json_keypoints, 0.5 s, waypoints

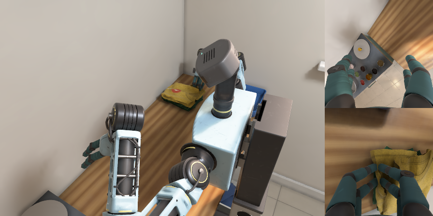R 348 -621 56, 2 34 -94, 6 94 34, 0, tips 19 -9 127, 19 6 127, -19 8 128, -19 -7 128. L 298 310 402, 42 3 -91, -75 -56 -37, 112, tips 19 66 131, 19 -66 131, -19 -66 131, -19 67 131. Base. Camera -82 653 987, 37 -68 -63, -89 -45 -4
{"right": {"points": [346.4, -661.3, 168.8, 347.9, -630.2, 52.5, 349.1, -611.4, 59.2], "thumb": [18.5, -9.4, 127.2], "index": [18.6, 5.6, 126.7], "middle": [-18.6, 8.0, 127.6], "ring": [-18.6, -7.1, 127.6]}, "left": {"points": [247.1, 306.7, 510.2, 248.7, 273.6, 377.4, 346.8, 347.0, 425.6], "thumb": [19.1, 65.5, 130.9], "index": [18.6, -65.8, 131.1], "middle": [-18.6, -66.2, 130.9], "ring": [-18.6, 66.6, 131.3]}, "base": [0.0, 0.0, 0.000]}

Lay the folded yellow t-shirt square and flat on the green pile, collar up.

{"right": {"points": [346.3, -654.9, 173.5, 347.8, -627.4, 56.3, 349.0, -608.5, 62.5], "thumb": [18.6, 13.7, 114.1], "index": [18.6, -26.2, 101.5], "middle": [-18.6, -26.9, 101.4], "ring": [-18.6, 28.0, 100.5]}, "left": {"points": [248.1, 307.6, 511.3, 249.1, 273.7, 378.7, 347.0, 348.2, 425.8], "thumb": [19.0, 65.7, 130.9], "index": [18.6, -66.0, 131.4], "middle": [-18.6, -65.6, 131.2], "ring": [-18.6, 66.5, 131.4]}, "base": [0.2, 0.1, 0.001]}
